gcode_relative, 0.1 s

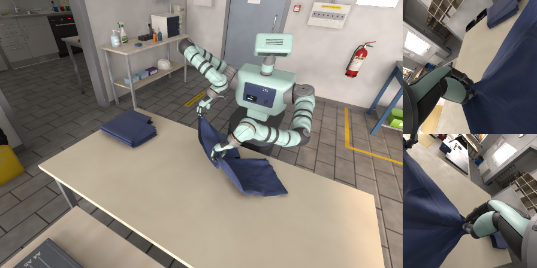R 404 -212 208, 2 -1 -100, 87 -49 2, 0, tips 14 36 102, 17 48 104, 3 44 103. L 617 -4 156, 2 -1 -100, -62 78 -2, 0, tips 12 -38 102, 19 -48 105, 5 -48 104. Base. Camera 1267 248 811, -71 -38 -60, -51 86 5

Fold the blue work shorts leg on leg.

T1 G91 G1 X-0.2 Y6.3 Z13.7 A-0.4 B-0.8 C2.1 S0.0
T2 G91 G1 X-5.7 Y10.2 Z16.2 A-0.7 B-0.5 C2.1 S0.0
